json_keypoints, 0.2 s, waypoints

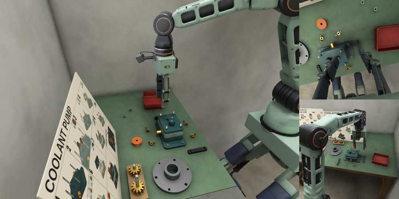R 504 -150 142, 1 0 -100, -1 -100 0, 65. Base. Camera 687 425 522, -19 -82 -54, -97 23 -2
{"arm": {"points": [503.7, -149.6, 261.7, 504.9, -107.7, 141.5, 504.1, -192.2, 141.8]}, "base": [0.0, 0.0, 0.000]}

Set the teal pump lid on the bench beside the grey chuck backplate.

{"arm": {"points": [494.3, -103.6, 275.2, 494.4, -45.0, 155.1, 493.2, -162.3, 155.2]}, "base": [-0.1, 0.0, 0.000]}
